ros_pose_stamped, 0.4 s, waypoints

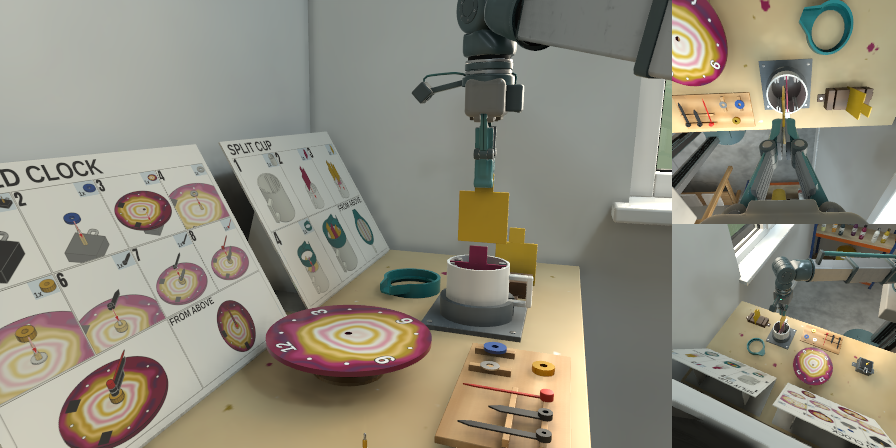R 639 548 216, 0 0 -100, 100 0 0, 2. Camera -163 441 312, 90 38 -20, 39 -92 -1
pose: {position: {x: 0.6394, y: 0.5485, z: 0.2164}, orientation: {x: 0.706, y: 0.708, z: -0.001, w: 0.001}}
gripper: {position: 0.0018}

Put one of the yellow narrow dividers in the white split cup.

pose: {position: {x: 0.6253, y: 0.5523, z: 0.1897}, orientation: {x: 0.707, y: 0.708, z: -0.001, w: -0.001}}
gripper: {position: 0.0000}
